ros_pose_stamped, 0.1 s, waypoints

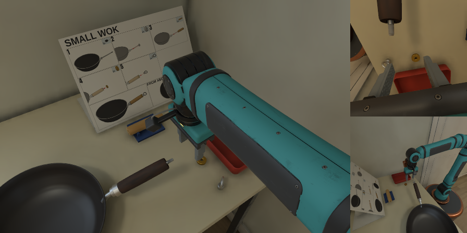R 574 9 136, 1 -9 -100, 98 20 -1, 55. Camera 247 205 657, 61 -28 -74, -39 -92 3
pose: {position: {x: 0.5740, y: 0.0091, z: 0.1364}, orientation: {x: 0.633, y: 0.772, z: -0.033, w: 0.033}}
gripper: {position: 0.0552}

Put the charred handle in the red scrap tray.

pose: {position: {x: 0.5548, y: 0.0795, z: 0.1895}, orientation: {x: 0.662, y: 0.745, z: -0.061, w: 0.057}}
